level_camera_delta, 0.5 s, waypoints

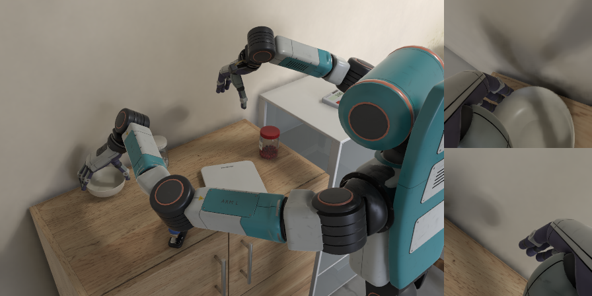R 24 637 1154, 0 100 0, -60 0 80, 93, tips 15 -10 122, 21 103 119, 4 105 123, -13 105 119, -28 101 98. L -349 825 999, 0 100 0, 99 0 15, 93, tips 17 18 119, 21 -111 115, 4 -108 121, -12 -104 119, -28 -100 99. Camera 1670, 0 58 81, 100 1 0

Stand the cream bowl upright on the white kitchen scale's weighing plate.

R501500500500500500500 L501455500500500500500t496491502i500512504m500508501r501506502l500500500
